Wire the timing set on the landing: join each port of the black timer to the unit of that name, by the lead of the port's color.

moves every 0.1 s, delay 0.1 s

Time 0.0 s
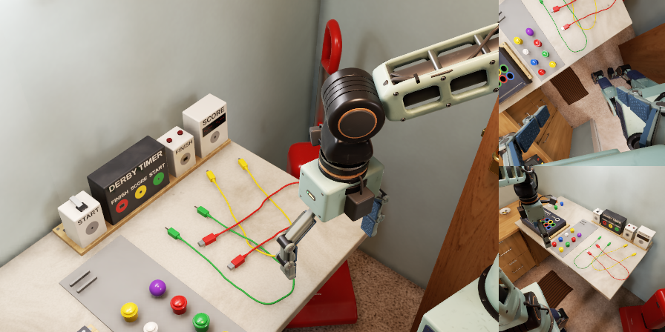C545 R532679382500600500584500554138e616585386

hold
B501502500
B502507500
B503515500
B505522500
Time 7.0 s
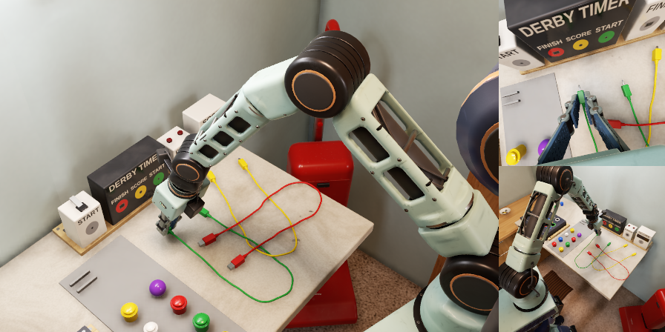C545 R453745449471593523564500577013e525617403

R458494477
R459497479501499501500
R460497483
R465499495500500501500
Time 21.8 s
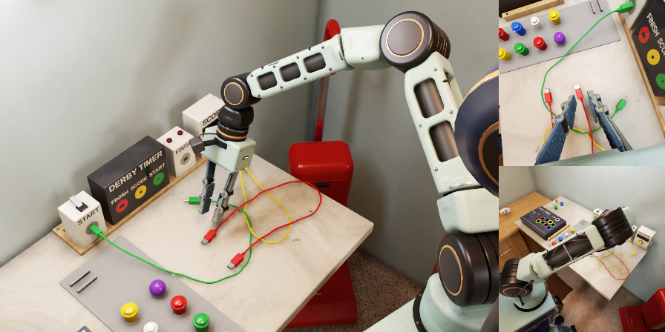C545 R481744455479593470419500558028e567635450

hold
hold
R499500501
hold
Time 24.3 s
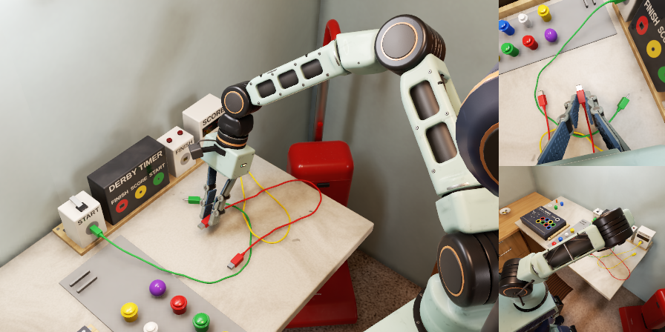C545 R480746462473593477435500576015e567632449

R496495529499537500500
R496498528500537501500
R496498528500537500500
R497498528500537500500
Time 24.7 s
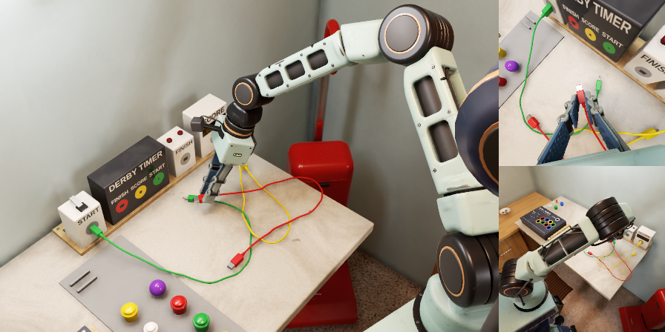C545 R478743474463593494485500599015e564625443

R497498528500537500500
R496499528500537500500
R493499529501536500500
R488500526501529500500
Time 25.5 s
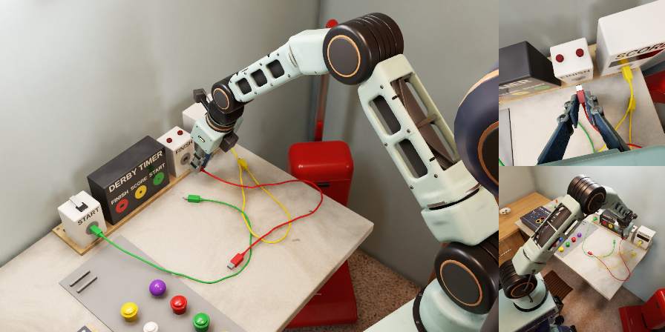C545 R471743495470592524563500577015e542623431

R501500500
hold
hold
hold
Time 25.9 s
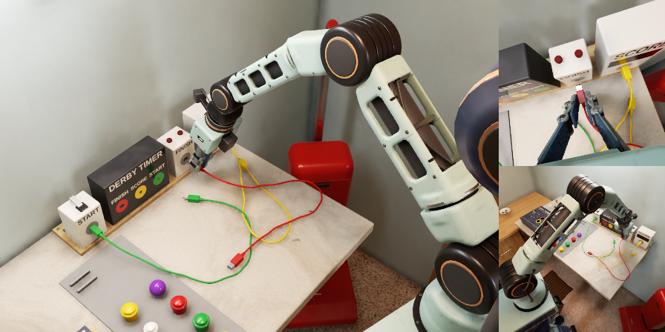C545 R472743495470592524564500577015e542623431

R498500502
R497500504
R495500505
R494500505
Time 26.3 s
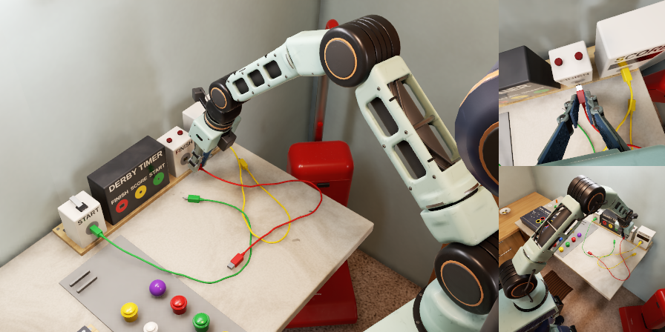C545 R470743496471592524564500577015e542625432

R493500506500500500500
R493500506
R491500507
R489500509
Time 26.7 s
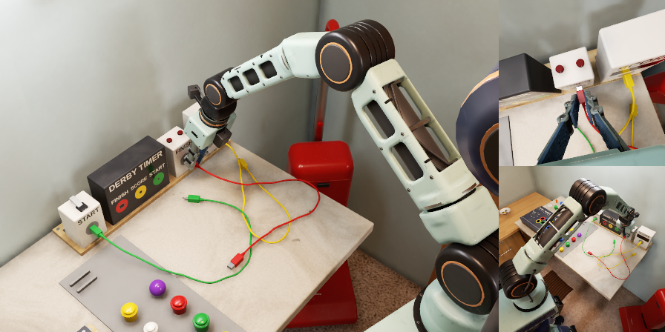C545 R468743498471593524564500577015e540628433

R490500508
R489500509
hold
R490501508
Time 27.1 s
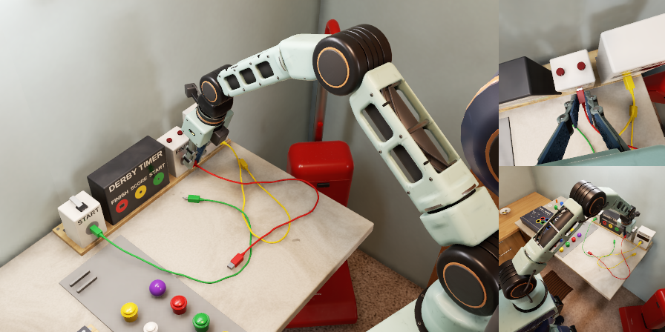C545 R468742498473593523563500577015e539629433

R494501504
R501500499
R502500498
hold
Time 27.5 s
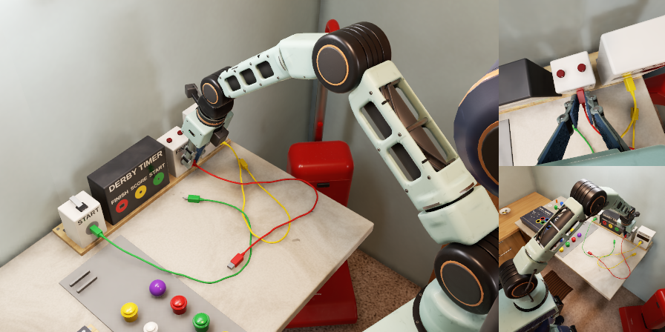C545 R467743499470592524564500577015e540628433

hold
R500500500500500500500
hold
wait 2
R501500499500500500513
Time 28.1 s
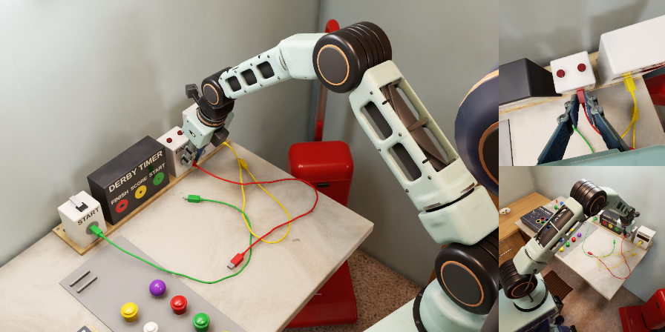C545 R467743499470592525564500577015e540628433

hold
hold
hold
hold
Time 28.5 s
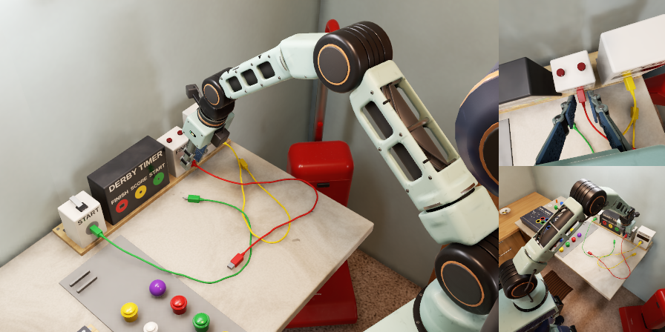C545 R467743499470592525564500577028e540627433

hold
R506486493499498500500
R512475484499493500500
R518479471500481500500
R520494459500470499500
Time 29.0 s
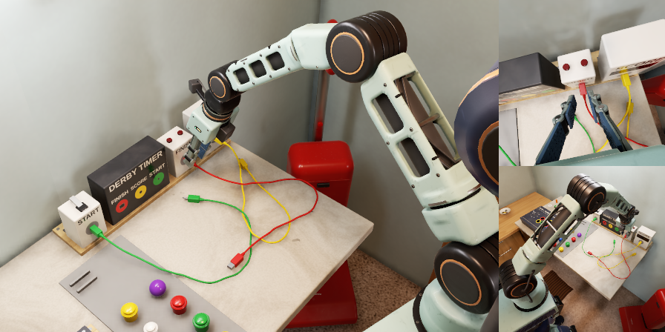C545 R472736491467592520552500585028e548619432

R521500455500464500500
R521500454500462500500
R521501453500462500500
R520502453499463500500
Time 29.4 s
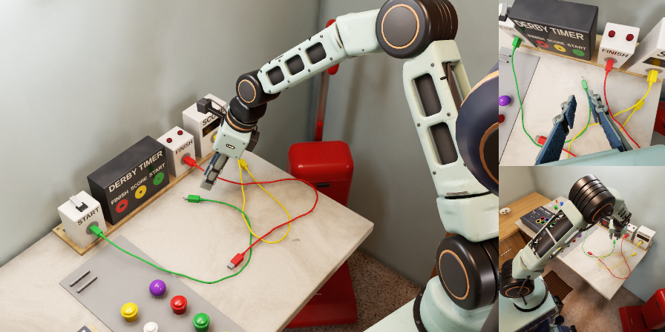C545 R482736472463593501500499600028e566615436

R521503453499462500500
R521505454499463500500
R521510453499464500500
R520515455500466500500
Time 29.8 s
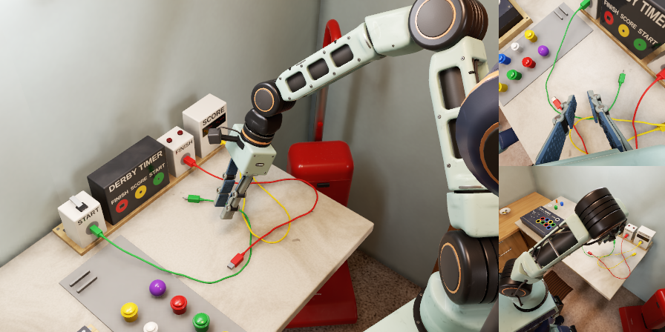C545 R491739451468593481447500585028e577618441

R518517462500471500500
R514516470499478499500
R508510485499489499500
R502503495
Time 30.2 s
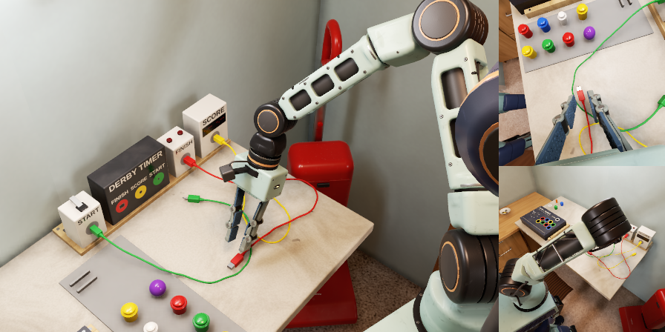C545 R497745438477593471422500563028e577621444

hold
R500500500500500500500
R499502500
R499510499501499499500
R498519499502499499500
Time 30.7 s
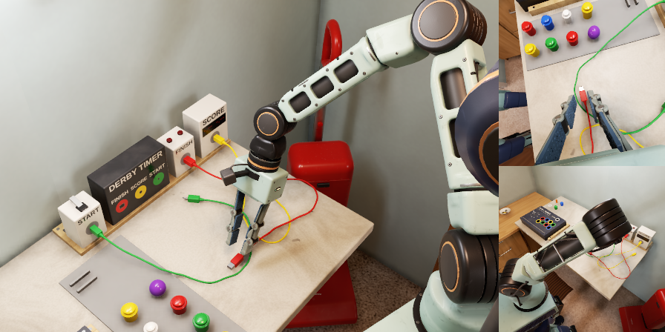C545 R497746438477593471422500563028e576622444

R498522499502499499500
R500518500
R500511500
R500505500
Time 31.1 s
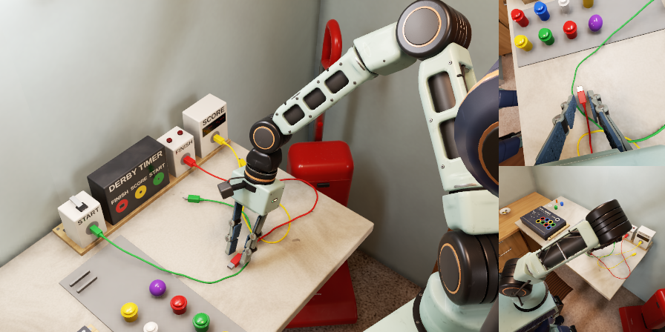C545 R497754438479594473421500561028e572626446

R500502500
hold
hold
R500500500500500500472
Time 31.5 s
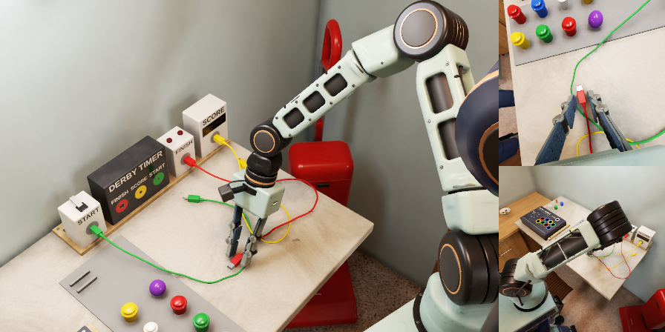C545 R497755438479594473421500562028e572626447

hold
hold
hold
hold
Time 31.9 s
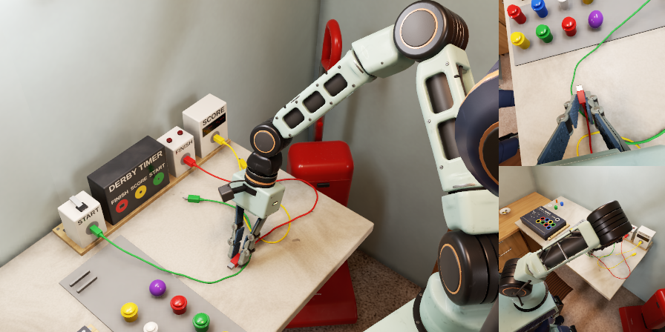C545 R497755438479594473421500562015e572626447

hold
hold
hold
R493485502500505500500
R485471504500512500500
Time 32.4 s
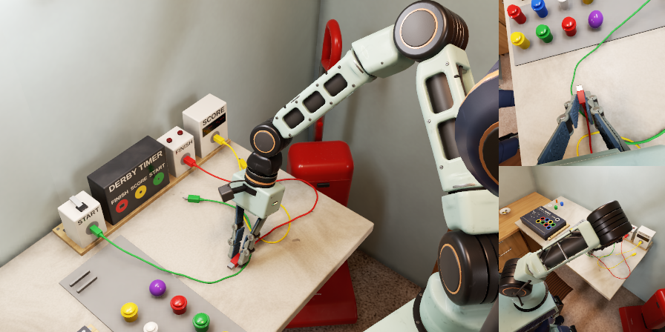C545 R497754438479594473422500562015e572625445

R473472507499521500500
R462481510499530500500
R457490513499535500500
R456495512500537501500
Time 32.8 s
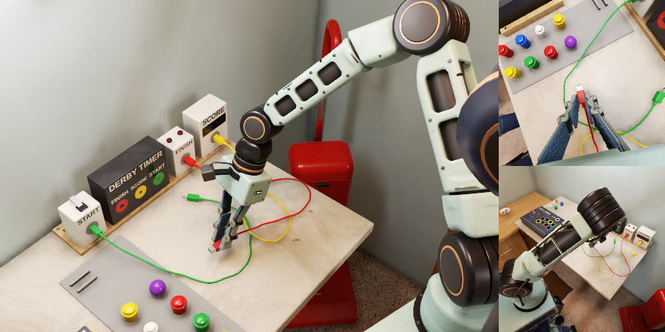C545 R483744442470594482449501586015e564617438

R456498512500537501500
R457498512500537501500
R457499512500537500500
R457498513501537500500
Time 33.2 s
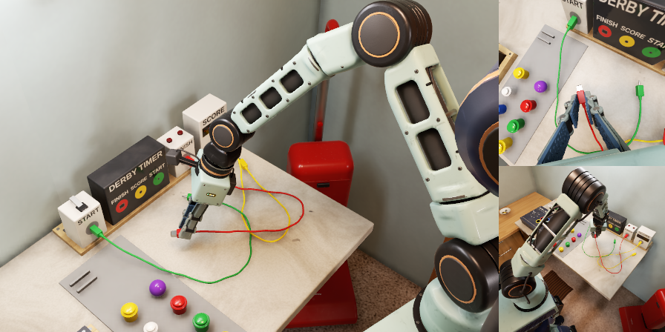C545 R464742447464593500503501600015e544615424

R456499514501537500500
R457499514502535501500
R464500515502528501500
R472502515502520500500
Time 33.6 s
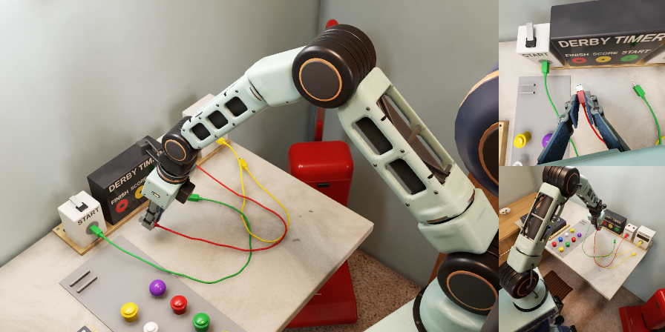C545 R443741453469593521556500583015e524620406

R485503511501510500500
hold
hold
hold
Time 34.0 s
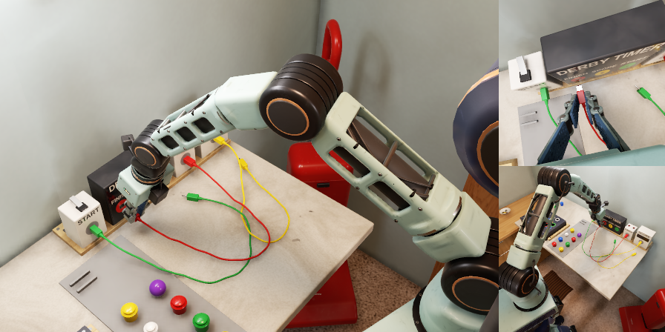C545 R439742456471592524563500577015e519624403

hold
R498500502499501500500
R497500505
R494500507
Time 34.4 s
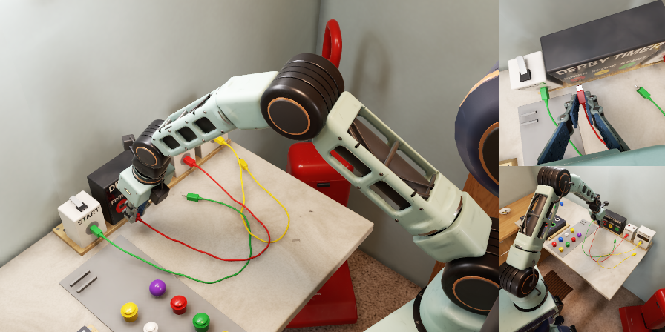C545 R439742457471592524564500577015e519625404

R493500507
R492500507
R492500506
R491500507
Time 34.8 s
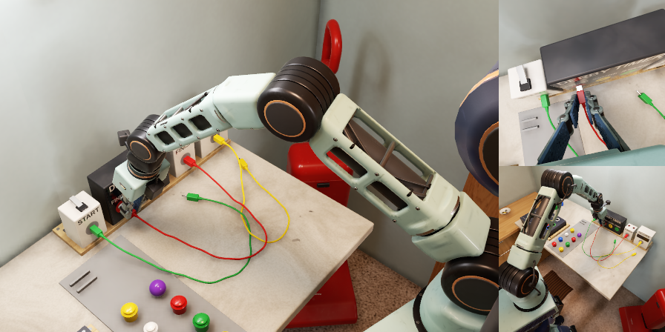C545 R436742459471593524564500577015e518628406

R489500509
R489501509
R488501510
R488501510
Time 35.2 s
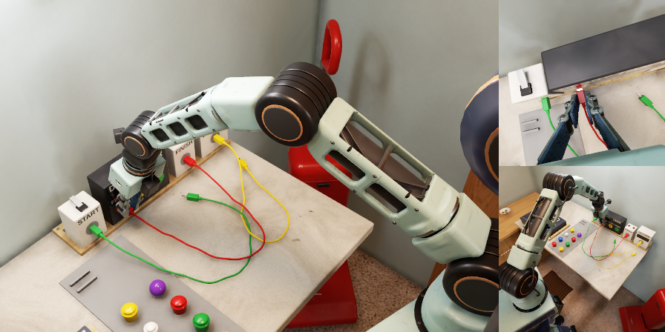C545 R435742460473594523564500577015e517630407

R490501509
R496501504
R501500499
R502500499
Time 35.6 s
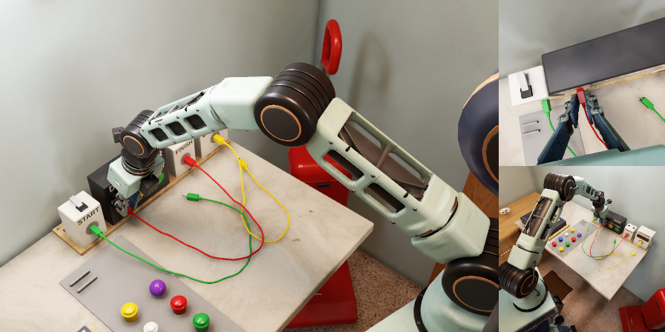C545 R434742461471593523564500577015e517629407

hold
hold
R501500499500500500513
hold
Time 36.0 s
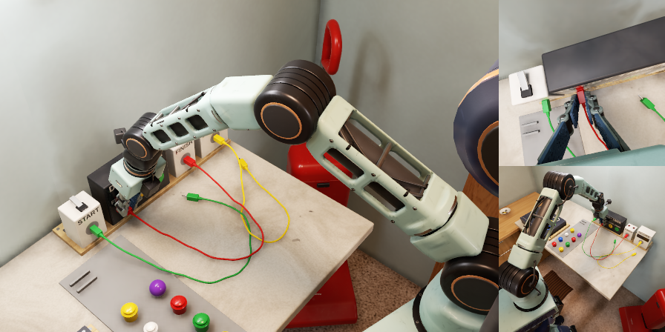C545 R434742461470592524564500577016e517629407

hold
hold
R500500500
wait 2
R507486498500499500500
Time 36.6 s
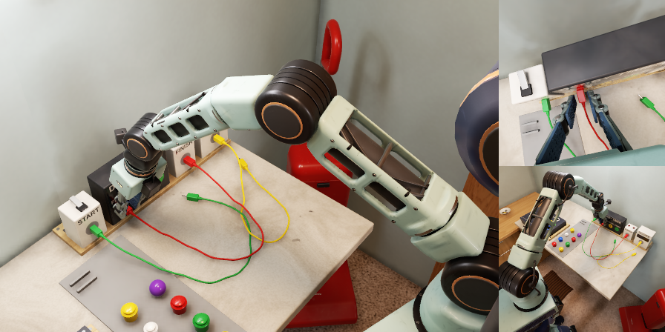C545 R435742460470593524564500577028e517629406

R516475499500496500500
R527481509500490500500
R535495521500484499500
R538503527500482499500
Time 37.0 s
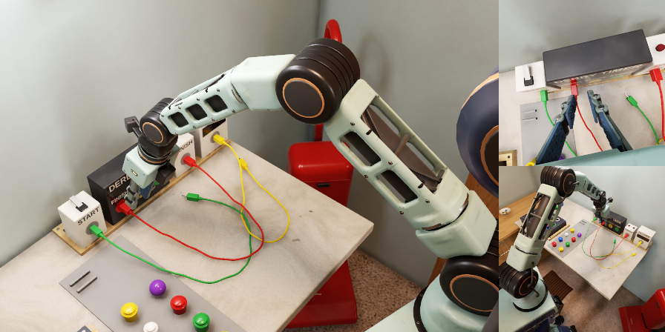C545 R445735464468593520552500585028e528620413

R540504527499482500500
R541506527499483500500
R541508529500484500500
R537510525500488500500
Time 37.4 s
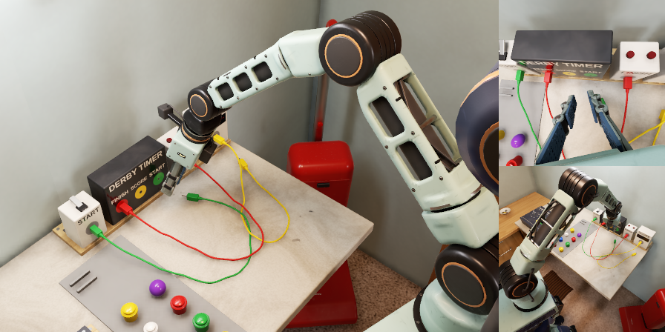C545 R463738476465593511529500596028e545620430

R528509519500492500500
R515506510
R505503504
R500500500500500500500
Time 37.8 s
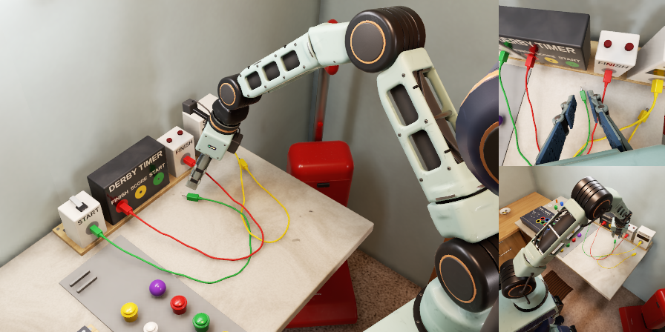C545 R471741482464593508521500598028e552621435

hold
R500502500
R499514499500499500500
R498525497500498500500
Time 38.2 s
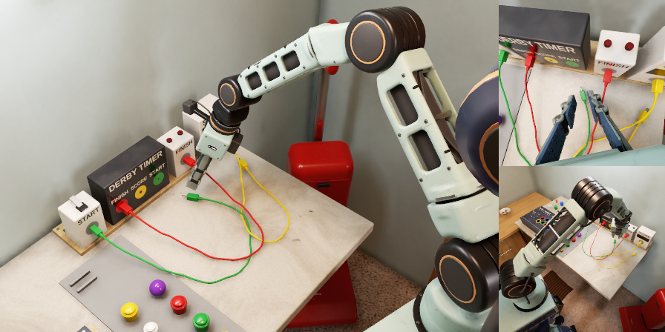C545 R471743481464593508521500598028e551623436

R497529498
R498527498500499500500
R499519499
R500510500
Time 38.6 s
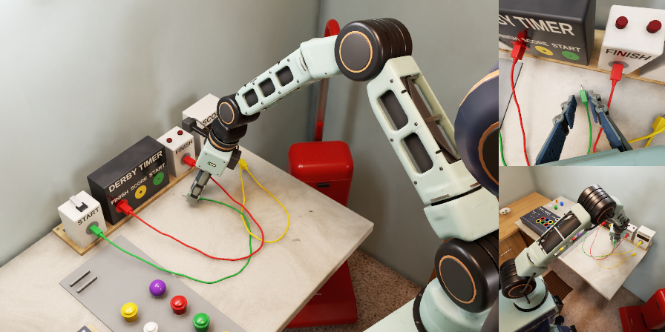C545 R470754481464593507519500598028e548629440

hold
hold
R501500500500500500472
hold
R500500500
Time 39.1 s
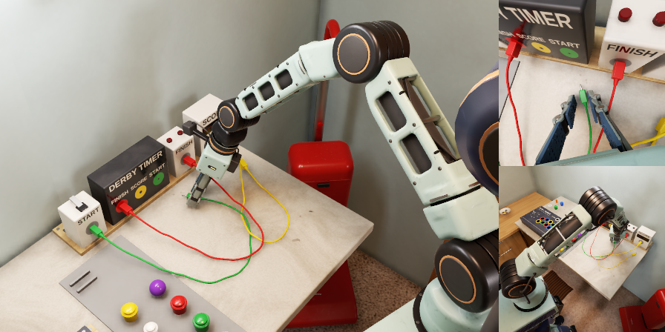C545 R470755481464593507519500598026e548630440

hold
hold
hold
hold
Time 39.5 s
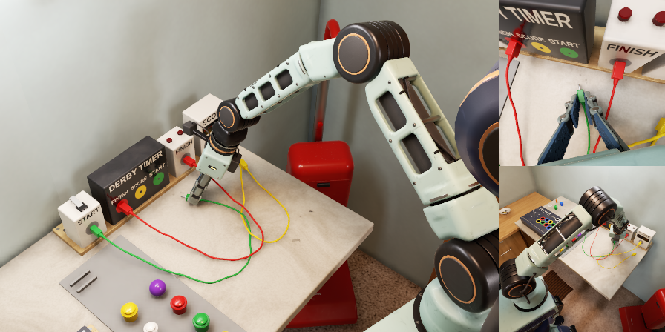C545 R470755481464593507519500598013e548630440

hold
R497484497500505500500
R492469493500511500500
R486470487500522500500
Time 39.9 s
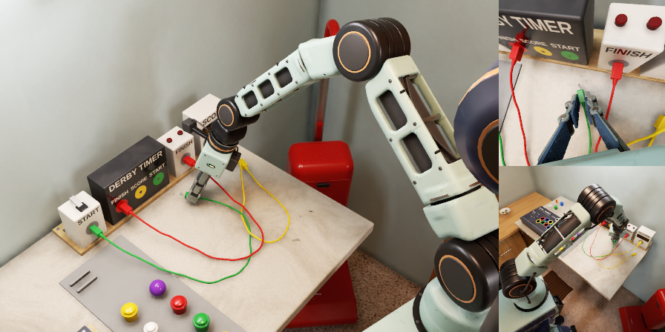C545 R468748480464593510526500596013e547625435

R481483485499531499500
R477493495500528499500
R475497504501521500500
R485500506501511500500
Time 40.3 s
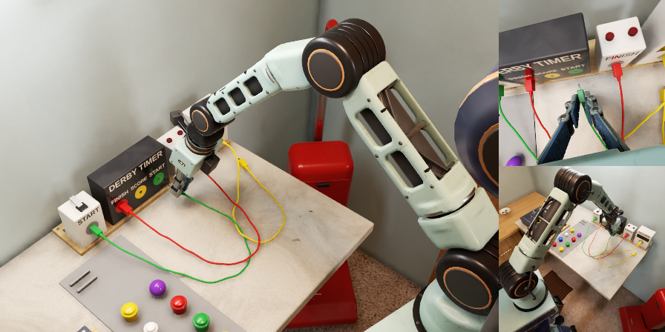C545 R459743477470593523561500579013e531621419

hold
R500500500500500501500
R500500500
hold
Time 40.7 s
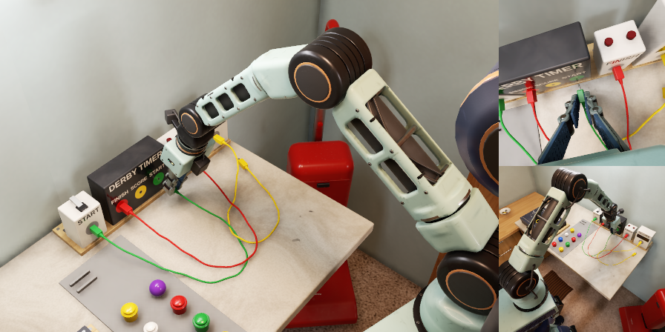C545 R458743477470592524564500577013e530622418

hold
hold
R498498502500500499500
R496496503
R494497505500500499500
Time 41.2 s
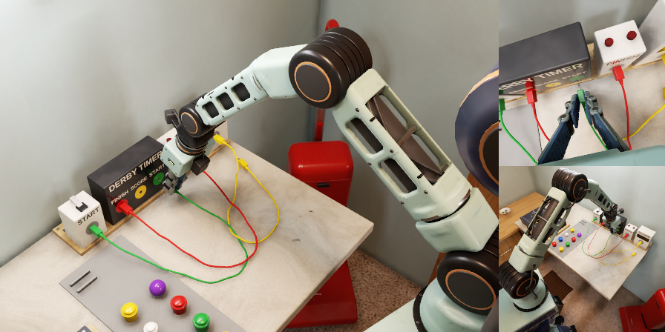C545 R457743478471593524564500577013e529623418

R493499506
R492500507
R492501506
R491500507
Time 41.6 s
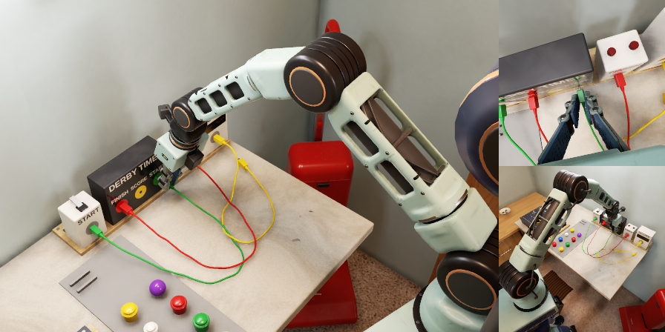C545 R454742480472593523564500577013e528626419

R489500509
R489500509
R490500509
R492500507501500502500
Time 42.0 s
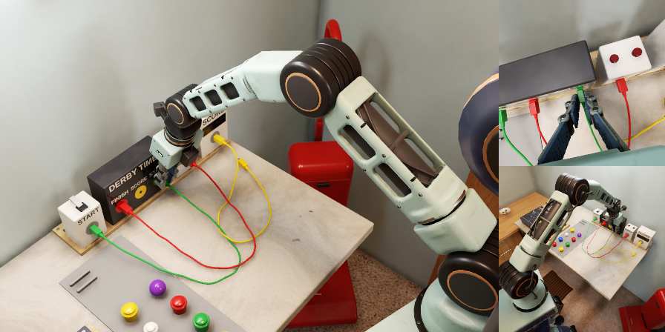C545 R453742482473594523564499577013e526628420

R493500506
R497500502
R501500499
R501500498
